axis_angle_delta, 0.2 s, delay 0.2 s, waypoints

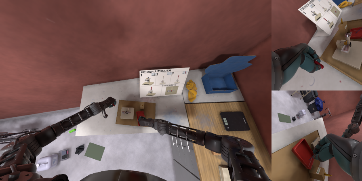R 311 -43 81, 53 18 -83, -31 95 1, 0, tips 15 41 124, 24 56 125, 6 50 125, -10 42 61. L 399 228 94, 0 -1 -100, -88 48 -1, 5, tips 15 -37 124, 24 -57 125, 6 -57 125, -11 -43 56. Base. Head 6 69. Camera 216 6 971, 36 4 -93, 11 -99 0

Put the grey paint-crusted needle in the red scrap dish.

right position: -2.0 -0.6 -3.1; rotation: -0.08 0.81 -0.59 0.5; gripper: 0.0; thumb: 0.0 0.2 0.0; index: -0.1 -0.2 -0.1; middle: 0.0 0.0 0.0; ring: 0.0 0.0 0.1
left position: 0.0 0.0 0.0; rotation: -0.08 -0.41 -0.91 0.2; gripper: 0.0; thumb: 0.1 -1.2 -0.4; index: -0.2 0.6 -0.2; middle: 0.0 0.5 -0.3; ring: 0.0 0.0 0.0
base: 0.0 0.0 0.0
head: 0.2 -0.1
